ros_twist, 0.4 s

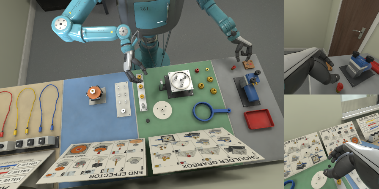R 537 -101 1041, 53 62 -57, 76 -65 0, 32, tips 15 23 124, 24 70 125, 6 70 125. L 433 512 891, 82 -8 -57, -10 -100 0, 18, tips 15 -24 124, 15 -71 126, 6 -44 74. Base. Camera 873 -107 1734, -33 -1 -94, 11 99 -5

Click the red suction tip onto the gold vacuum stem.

right_twist: {linear: {x: 0.000, y: 0.000, z: 0.000}, angular: {x: 0.00, y: 0.00, z: 0.00}}
right_gripper: {position: 0.031}
right_thumb: {thumb_x: 0.000, thumb_y: 0.000, thumb_z: 0.000}
right_index: {index_x: 0.000, index_y: 0.000, index_z: 0.000}
right_middle: {middle_x: 0.000, middle_y: 0.000, middle_z: 0.000}
left_twist: {linear: {x: 0.001, y: 0.002, z: -0.015}, angular: {x: 0.00, y: 0.00, z: 0.00}}
left_gripper: {position: 0.018}
left_thumb: {thumb_x: 0.000, thumb_y: 0.000, thumb_z: 0.000}
left_index: {index_x: 0.000, index_y: 0.000, index_z: 0.000}
left_middle: {middle_x: 0.000, middle_y: 0.000, middle_z: 0.000}
cmd_vel: {linear: {x: 0.000, y: 0.000}, angular: {z: 0.000}}
